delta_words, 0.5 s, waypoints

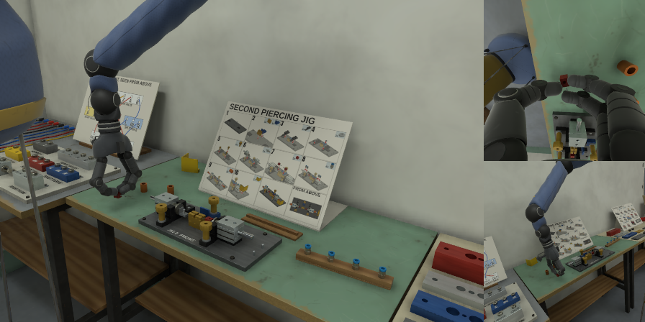R -339 481 1042, 9 99 -12, 63 4 77, 2, tips 0 -15 159, 15 14 161, -15 6 159. Base. Camera 521, 1 34 94, 100 -2 0

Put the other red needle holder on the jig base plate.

R right 75 up 63 near 40 cw 4 close 2t500504498i500495498m500501500 B500500500
